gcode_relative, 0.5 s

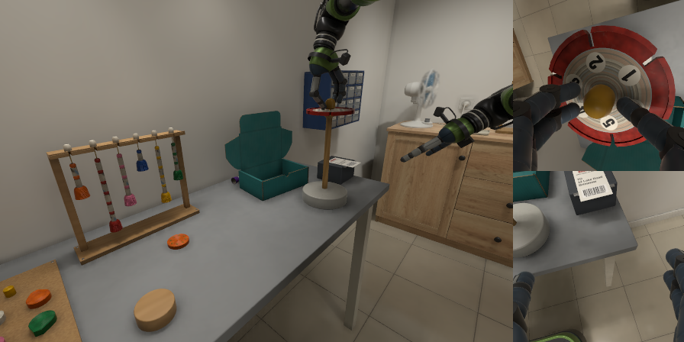R 330 -440 168, 70 -13 -70, -19 -98 0, 126, tips 0 -75 146, 12 74 147, -12 74 147. L 550 -266 335, -9 -28 -96, 29 91 -30, 36, tips 0 27 145, 12 -26 147, -12 -26 147. Base. Camera 171 430 396, 67 -66 -35, -71 -70 -4

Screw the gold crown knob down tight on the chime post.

T2 G91 G1 X-2.2 Y-1.5 Z0.1 A-0.2 B-0.3 C59.1 S35.5
